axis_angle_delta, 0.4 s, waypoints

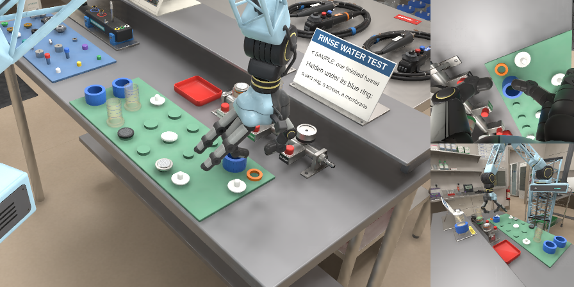R 625 -326 925, -1 1 -100, -66 75 1, 36, tips 0 -31 158, 30 125 157, 0 28 160, -30 125 157. Camera -231 -595 1626, 73 32 -60, 42 -91 4

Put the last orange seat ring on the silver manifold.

position: 0.1 0.0 -5.7; gripper: 3.6; thumb: 0.0 0.1 0.0; index: 0.0 0.1 0.0; middle: 0.0 -0.1 0.0; ring: 0.0 0.0 0.1
